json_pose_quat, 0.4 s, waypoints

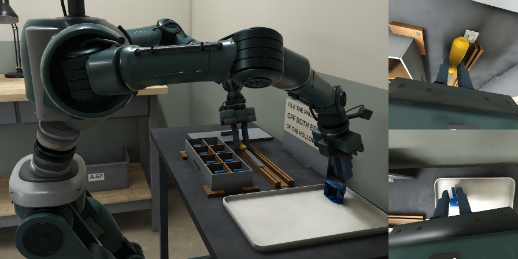R 636 -243 77, 38 7 -92, 19 -98 1, 19. L 519 117 33, 5 -38 -93, 100 -2 6, 18. Base. Camera 42 -955 451, 27 92 -30, 96 -28 1
{"right": {"position": [0.636, -0.243, 0.077], "rotation": [0.016, -0.976, -0.095, -0.197], "gripper": 0.019}, "left": {"position": [0.519, 0.117, 0.033], "rotation": [0.154, 0.705, 0.682, -0.116], "gripper": 0.018}, "base": [0.000, 0.000, 0.000]}

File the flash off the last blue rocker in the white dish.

{"right": {"position": [0.646, -0.241, 0.040], "rotation": [0.020, -0.977, -0.099, -0.186]}, "left": {"position": [0.519, 0.118, 0.028], "rotation": [0.152, 0.705, 0.683, -0.115], "gripper": 0.000}}
